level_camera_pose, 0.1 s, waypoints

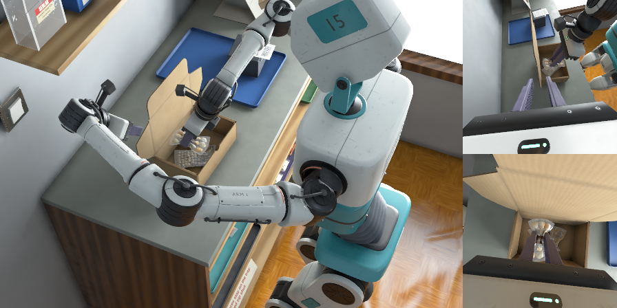R -140 1343 1167, -35 91 20, 47 -1 88, 21. L -272 1177 1062, 29 78 56, 89 0 -46, 34. Base. Camera 2309, -1 77 64, 100 1 0
R465836542465591520547499588021 L432794515529578556589500454034 B500500500

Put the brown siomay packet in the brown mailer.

R461856540464591519547500588021 L432794516529578556589500454034
